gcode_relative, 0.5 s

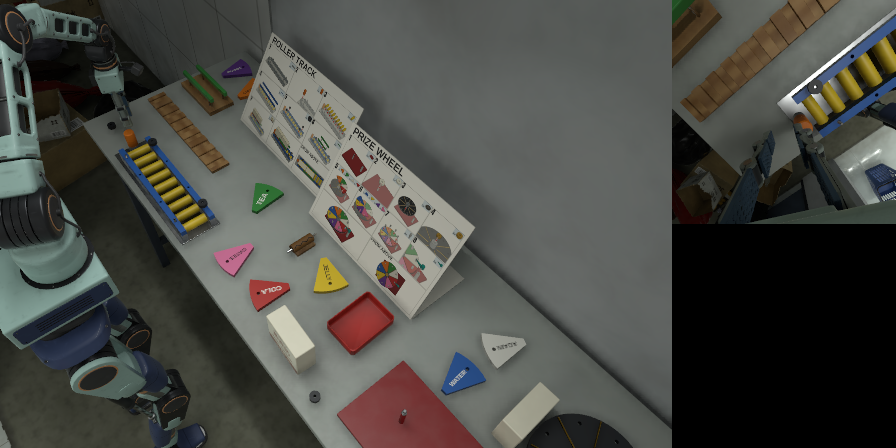R 372 469 114, 0 0 -100, -39 -92 0, 34. Base. Camera 100 -856 1223, 37 46 -80, 79 -62 1

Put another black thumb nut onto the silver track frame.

G91 G1 X-18.2 Y63.7 Z-24.1 A-0.1 B-0.1 C57.6 S34.2
